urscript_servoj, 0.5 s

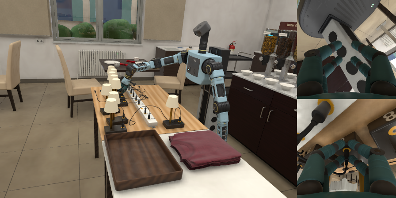R joints 69 20 -70 57 46 -84 -20, 650 -212 853, 28 -25 -93, 58 81 -4, 4, tips 18 -10 131, 19 10 131, -19 11 131, -19 -11 131. L joints -6 33 -97 32 7 51 -146, -27 224 472, -10 -77 -63, 66 -53 53, 17, tips 19 17 131, 19 -17 131, -19 -16 131, -19 17 131. Torso joints 668. Base. Camera 966 1540 1465, -29 -89 -36, -96 28 7
servoj([1.2101, 0.3514, -1.2224, 0.9964, 0.8031, -1.4714, -0.3515]) # right
rq_move(246) # right
set_thumb([0.018, -0.010, 0.131]) # right
set_index([0.019, 0.010, 0.131]) # right
set_middle([-0.019, 0.011, 0.131]) # right
set_ring([-0.019, -0.011, 0.131]) # right
servoj([-0.0981, 0.5705, -1.6984, 0.5606, 0.1160, 0.8880, -2.5455]) # left
rq_move(216) # left
set_thumb([0.019, 0.017, 0.131]) # left
set_index([0.019, -0.017, 0.131]) # left
set_middle([-0.019, -0.016, 0.131]) # left
set_ring([-0.019, 0.017, 0.131]) # left
set_torso([0.668])
set_base([0.000, 0.000, 0.0000])

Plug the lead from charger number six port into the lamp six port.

servoj([1.2027, 0.3393, -1.2228, 0.9606, 0.8065, -1.4527, -0.3663]) # right
set_middle([-0.019, -0.020, 0.113]) # right
set_ring([-0.019, 0.020, 0.114]) # right
servoj([-0.0955, 0.5796, -1.6996, 0.5779, 0.1152, 0.8789, -2.5433]) # left
rq_move(215) # left
set_thumb([0.019, 0.016, 0.131]) # left
set_middle([-0.019, -0.017, 0.131]) # left
set_base([0.000, 0.000, -0.0005])
